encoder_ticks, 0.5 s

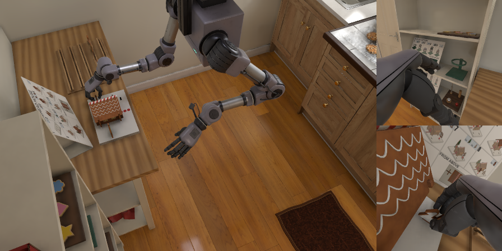R joints 12 0 83 2 -58 -2, 556 -266 65, -1 1 -100, 100 3 -1, 19, tips 15 30 125, 22 64 125, 5 64 126, -11 40 66, -27 38 59. L joints -52 8 138 -35 -28 90, 297 301 244, 63 -29 -72, -63 -74 -25, 96, tips 15 12 123, 26 -105 124, 5 -106 125, -16 -106 122, -40 -102 103. Torso joints 713. Base. Camera 519 1028 1425, -22 -54 -81, -92 39 -1
2187,2048,2990,2066,1384,2026,19,15,30,125,22,64,125,5,64,126,-11,40,66,-27,38,59,1456,2138,3617,1647,1730,3077,96,15,12,123,26,-105,124,5,-106,125,-16,-106,122,-40,-102,103,713,0,0,2048

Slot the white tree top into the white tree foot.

2165,2110,3122,2054,1277,2012,20,15,30,125,22,65,125,5,64,126,-11,40,66,-27,38,59,1456,2138,3617,1647,1730,3077,96,15,12,123,26,-105,124,5,-106,125,-16,-106,122,-40,-102,103,713,0,0,2048
